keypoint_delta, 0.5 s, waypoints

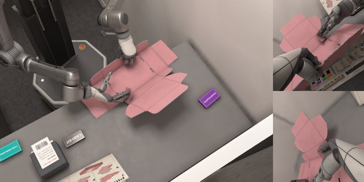R -22 1225 562, 66 14 74, 62 46 -64, 104, tips 9 -10 133, 24 108 136, 7 112 136, -11 113 132. L 8 1283 719, -3 100 5, -52 -6 85, 0, tips 17 -42 133, 26 -57 135, 7 -56 134, -11 -52 130. Base. Camera 2170, 5 92 39, 100 -5 0

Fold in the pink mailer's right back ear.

R446485493495502502493511506t500500500i500504499m500500500r500500500 L500500500496500504501501496t500469485i496518491m499509495r500501500 B500500500
